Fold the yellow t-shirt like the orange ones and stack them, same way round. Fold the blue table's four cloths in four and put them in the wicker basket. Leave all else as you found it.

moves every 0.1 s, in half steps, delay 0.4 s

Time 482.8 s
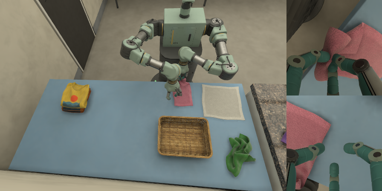C560 R531732380505599491400506508038t500473646i523514647m476514647e468655416 L552746423498599483588493453001t500503646i514491643m496494648e611688395

R553552510506500504500
R527548505
R510542505
R501536502
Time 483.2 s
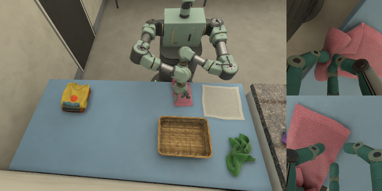C560 R545740381502600497400502509038t500473646i523514647m476514647e482660409 L552745423498599483588493453001t500503646i514491643m496494648e611688395

R499528503
hold
hold
R501500502
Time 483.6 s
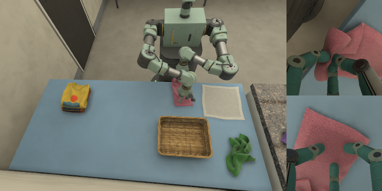C560 R551748382500600500400500509038t500473646i523514647m476514647e490666407 L552745423498599483588494453001t500503646i514491643m496494648e611688395

hold
hold
hold
hold
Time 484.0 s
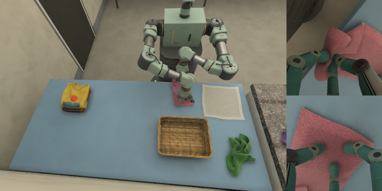C560 R551752382500600500400500509038t500473646i523514647m476514647e490668406 L552745423498599483588494453001t500503646i514491643m496494648e611688395

R501500502
hold
hold
Rm501499500
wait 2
R499498498 L501498497497502499500
R499498492t500500501 L500500496496502500500
R498498484 L501502491494502500500
R496498478 L503504490492502501500
R496498474 L502504489491502499500
R496498472 L503504486489502500500
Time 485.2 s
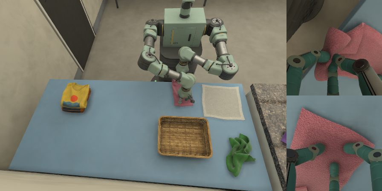C560 R551752382500600500400500509037t500473646i523514647m477513647e490668406 L552746423498598483588493453001t500503646i514491643m496494648e611688395

R497500469 L501504485491502499500
R496500467t500500499 L501506485491504499500
R496500465 L500506483491504499500
R496498465 L501508485491504499500
